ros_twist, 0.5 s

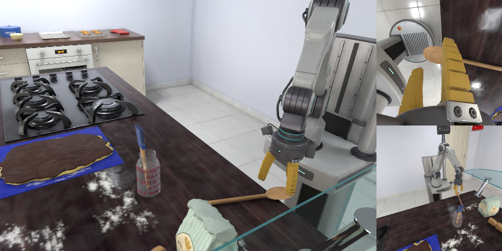R 359 159 45, 0 0 -100, 98 18 0, 76. Camera 928 552 533, -48 -75 -45, -85 53 3

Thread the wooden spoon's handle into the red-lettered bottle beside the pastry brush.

twist: {linear: {x: -0.002, y: 0.002, z: -0.067}, angular: {x: 0.00, y: 0.00, z: 0.02}}
gripper: {position: 0.075}
